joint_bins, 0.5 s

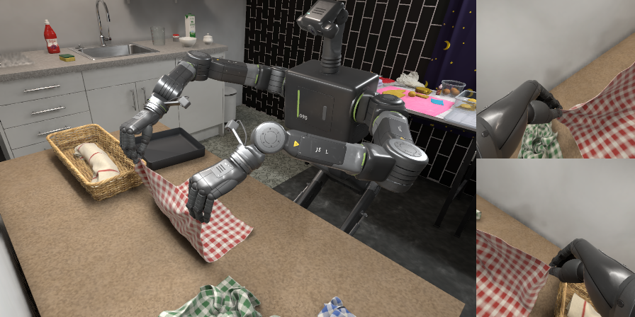R joints 112 36 -102 79 67 -43 53, 711 -153 166, 26 17 -95, 96 10 28, 0, tips 15 44 125, 21 54 126, 5 46 125, -12 47 121, -28 49 110. L joints 96 34 -77 79 56 -56 47, 710 138 164, 25 -17 -95, -96 10 -27, 0, tips 15 -42 125, 20 -52 126, 3 -49 126, -12 -47 122, -28 -49 110. Torso joints 194. Base. Camera 1006 583 603, -59 -64 -50, -75 66 4

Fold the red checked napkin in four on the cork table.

129 144 121 166 88 125 168 0 128 128 128 128 128 128 128 128 128 128 128 128 128 128 128 122 142 123 163 105 129 153 0 128 128 128 128 128 128 128 128 128 128 128 128 128 128 128 129 128 128 128
